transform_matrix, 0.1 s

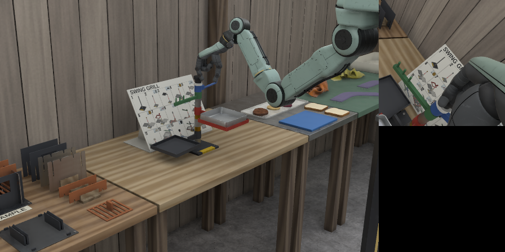R 744 -82 341, 4 1 -100, 94 34 4, 25, tips 20 22 148, 21 80 149, 8 53 89, -13 49 80. Base. Camera -569 1682 887, 59 -74 -33, -78 -63 0
matrix: -0.339 0.940 0.040 0.744 0.941 0.339 0.009 -0.082 -0.005 0.040 -0.999 0.341; gripper: 0.025; thumb: 0.020 0.022 0.148; index: 0.021 0.080 0.149; middle: 0.008 0.053 0.089; ring: -0.013 0.049 0.080
base: 0.000 0.000 0.000

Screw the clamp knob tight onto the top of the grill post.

matrix: -0.338 0.941 0.034 0.756 0.941 0.338 0.011 -0.075 -0.002 0.036 -0.999 0.340; gripper: 0.032; thumb: 0.020 0.021 0.148; index: 0.019 0.093 0.150; middle: 0.008 0.053 0.088
